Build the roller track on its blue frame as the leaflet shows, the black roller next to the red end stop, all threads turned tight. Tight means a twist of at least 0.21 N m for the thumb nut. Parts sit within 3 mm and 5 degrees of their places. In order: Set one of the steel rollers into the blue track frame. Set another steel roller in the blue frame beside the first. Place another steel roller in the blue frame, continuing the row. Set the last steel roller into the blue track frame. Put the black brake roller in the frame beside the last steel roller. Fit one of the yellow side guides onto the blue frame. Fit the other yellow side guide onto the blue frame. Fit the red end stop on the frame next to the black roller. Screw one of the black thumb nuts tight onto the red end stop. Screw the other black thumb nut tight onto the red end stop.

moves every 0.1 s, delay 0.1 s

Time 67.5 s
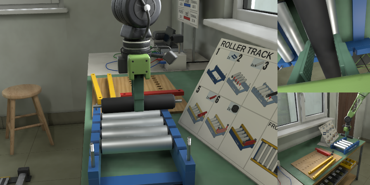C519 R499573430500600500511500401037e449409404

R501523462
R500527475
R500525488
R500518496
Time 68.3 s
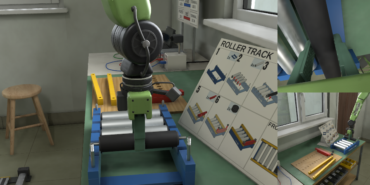C519 R499587415500600500510500400037e459416400

hold
R500500500
R500504501
R500510501
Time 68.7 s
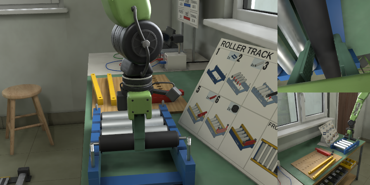C519 R499587415500600500509500400037e460417400

R500515501
R500518500
R500517500
R500514500
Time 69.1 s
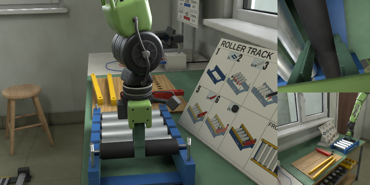C519 R499594415500600500509500400037e464423402

R500507500
R500503500500500500511
hold
hold
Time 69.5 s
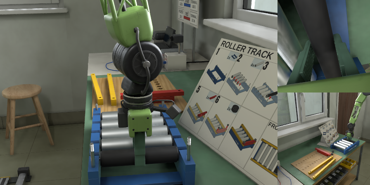C519 R499597415500600500509500400042e465424402

hold
hold
hold
R500489500
R500477500
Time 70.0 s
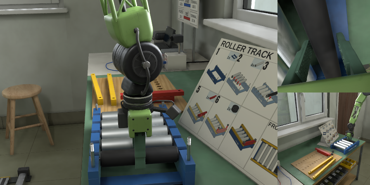C519 R499597415500600500509500400048e464423402

R499464504500503500500
R497459510500507500500
R494461523500515500500
R491468534500524500490
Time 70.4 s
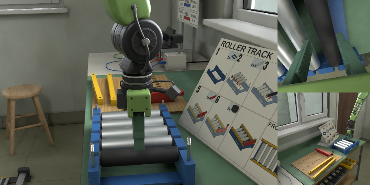C519 R498582418500600500502500400048e454411402

R490479543500530500500
R489485546500532500500
R489491548500532501500
R489494547500532501500
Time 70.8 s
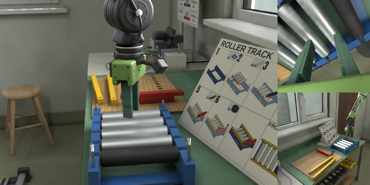C519 R494573436500600500459500409038e445408413

R490496541500529500500
R491498534500524500500
R494499525501517500500
R496500517501512500500
